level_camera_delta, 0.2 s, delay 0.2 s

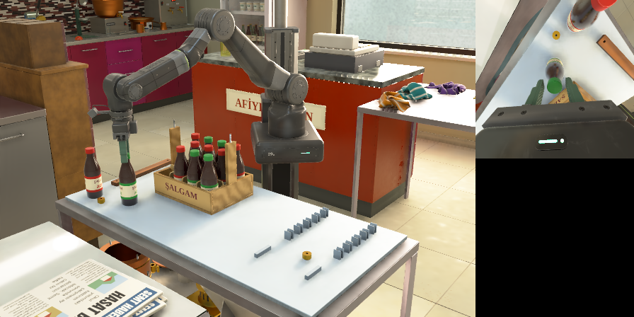R -365 549 1548, 0 100 0, -9 0 100, 43. Base. Camera 724, -1 34 94, 100 2 0

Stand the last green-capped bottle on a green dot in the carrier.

R499499500500499500460 B500500500
